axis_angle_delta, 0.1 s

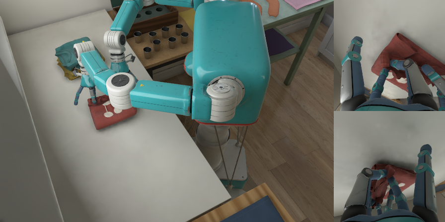R 431 10 824, -10 40 -91, -22 88 41, 1, tips 0 -14 120, 83 0 119, 0 0 122, -76 0 122. L 532 93 829, -9 38 -92, 23 -89 -39, 0, tips 0 10 122, 76 0 122, 0 -3 125, -76 0 122. Base. Camera 179 875 1799, 4 -61 -79, -100 -8 1

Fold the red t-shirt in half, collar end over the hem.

right position: -0.1 0.5 0.1; rotation: 0.05 -0.51 0.86 0.9; gripper: 0.0; thumb: 0.0 1.8 -1.1; index: 0.1 0.0 -0.2; middle: 0.0 -3.0 -2.8; ring: 0.0 0.0 0.0
left position: -0.2 0.7 0.1; rotation: 0.02 0.02 1.00 1.0; gripper: 0.0; thumb: 0.0 -2.2 -1.5; index: 0.0 0.0 0.0; middle: 0.0 3.5 -3.1; ring: 0.0 0.0 0.0
base: 0.0 0.0 -0.2
